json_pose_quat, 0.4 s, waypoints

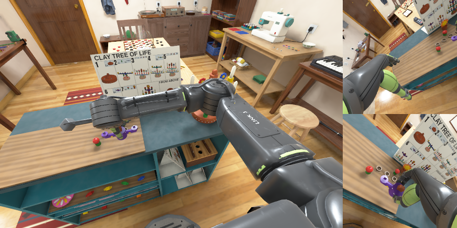R 472 71 108, 1 -1 -100, 100 1 1, 34, tips 15 21 124, 24 70 125, 6 70 125, -10 43 56, -22 42 51. L 377 398 265, 1 0 -100, -100 0 -1, 96, tips 15 12 123, 21 -106 124, 4 -106 125, -13 -107 122, -28 -104 102. Base. Camera 99 -21 533, 67 -21 -71, -30 -95 0
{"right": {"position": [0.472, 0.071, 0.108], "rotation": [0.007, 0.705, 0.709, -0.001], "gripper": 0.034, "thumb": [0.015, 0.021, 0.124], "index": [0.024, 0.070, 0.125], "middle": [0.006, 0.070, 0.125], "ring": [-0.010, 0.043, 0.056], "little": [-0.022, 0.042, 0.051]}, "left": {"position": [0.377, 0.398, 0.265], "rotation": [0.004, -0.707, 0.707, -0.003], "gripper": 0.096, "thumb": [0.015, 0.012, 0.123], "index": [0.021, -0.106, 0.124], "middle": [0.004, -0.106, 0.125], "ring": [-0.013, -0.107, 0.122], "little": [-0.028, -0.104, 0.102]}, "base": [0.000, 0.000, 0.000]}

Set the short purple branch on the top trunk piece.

{"right": {"position": [0.490, -0.027, 0.176], "rotation": [0.007, 0.699, 0.715, -0.001], "gripper": 0.019, "thumb": [0.016, 0.046, 0.118], "index": [0.022, 0.058, 0.122], "middle": [0.005, 0.058, 0.121], "ring": [-0.010, 0.044, 0.055], "little": [-0.021, 0.042, 0.051]}, "left": {"rotation": [0.005, -0.707, 0.707, -0.002]}}
